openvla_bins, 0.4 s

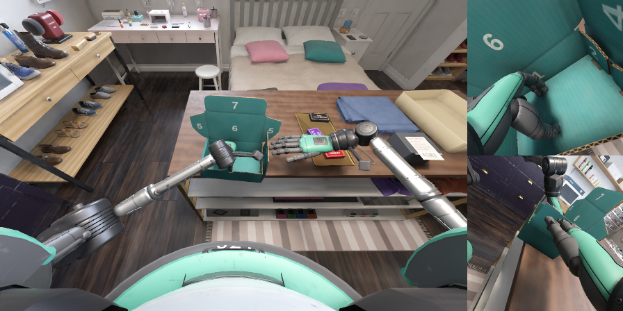R 220 23 576, -34 53 78, -93 -29 -21, 29, tips 55 104 74, 27 143 97, 5 154 101, -18 145 98, -40 123 85. L -13 25 641, 0 58 81, -4 81 -58, 66, tips 17 -8 124, 23 -89 125, 6 -87 125, -10 -40 65, -21 -39 59. Base. Head 0 52. Camera 1373, 0 -58 -81

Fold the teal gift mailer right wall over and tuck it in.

168 135 112 86 149 153 79 128 128 128 128 128 128 128 128 128 128 128 128 128 128 128 128 128 128 128 128 128 183 128 128 128 128 128 128 128 128 128 128 128 128 128 128 128 128 128 128 128 128
